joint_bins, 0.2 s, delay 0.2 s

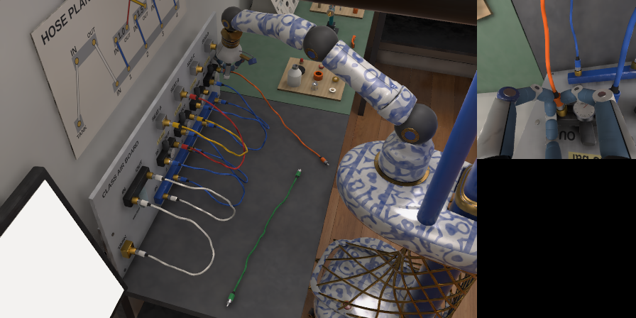R joints -1 57 -17 49 10 62 -71, 729 -94 974, 21 -13 -97, 49 87 -1, 7, tips 0 -12 130, 9 9 131, -9 -5 129. Torso joints 551. Base. Camera -54 1099 2029, 36 -59 -72, -86 -52 -1

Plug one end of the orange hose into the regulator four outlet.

127 124 128 135 128 125 127 0 128 128 128 128 128 128 128 128 128 128 128 128 128
